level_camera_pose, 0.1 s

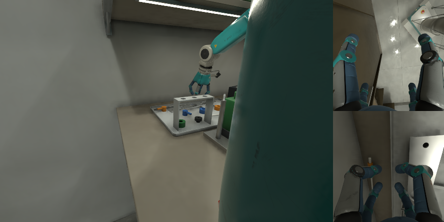R 166 169 706, -10 94 34, -44 26 -86, 39, tips 0 -26 123, 26 0 123, 0 26 123, -26 0 123. L -444 -57 -294, 0 100 0, 51 0 86, 126, tips 0 73 123, 73 0 123, 0 -73 123, -73 0 123. Base. Head -60 20. Camera 221, 0 35 94, 100 0 0
R542542427490594534456526414039t500500500i500500500m500500500r500500500 L389486177500600500551500586126t500500500i500500500m500500500r500500500 B500500500 E500500

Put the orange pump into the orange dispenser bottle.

R538542435490594533457525414039
